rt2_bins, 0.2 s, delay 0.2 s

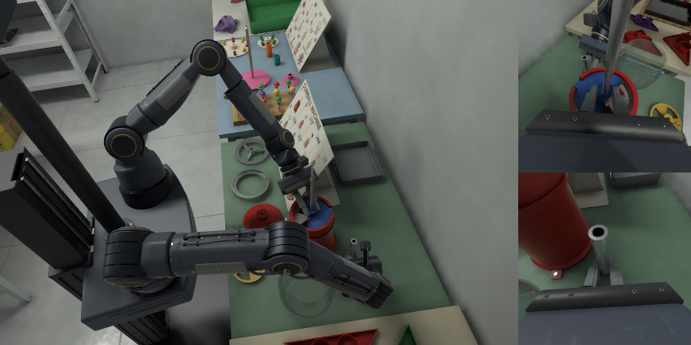R 620 -198 38, 14 75 -64, 98 -19 0, 16. L 530 -83 178, 16 -75 -64, -98 -21 0, 27. Base. Camera 299 -638 1050, 11 65 -75, 96 -27 -10

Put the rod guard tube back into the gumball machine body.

0 128 128 145 128 128 128 255 128 127 128 128 128 128 151 128 128 128
